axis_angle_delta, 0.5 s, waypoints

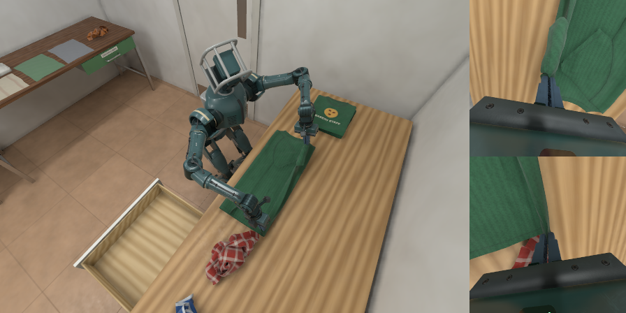R 624 -413 878, 37 5 -93, 92 13 37, 4. L 540 89 976, 27 3 -96, -95 -13 -27, 3. Base. Camera 752 -704 1902, -40 41 -82, 75 66 -4

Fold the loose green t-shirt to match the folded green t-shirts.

right position: 0.6 -0.8 0.0; rotation: -0.65 0.05 0.76 0.5; gripper: 0.2
left position: 0.6 -0.8 0.0; rotation: -0.53 0.29 0.79 0.6; gripper: 0.1
base: -0.6 0.8 0.0
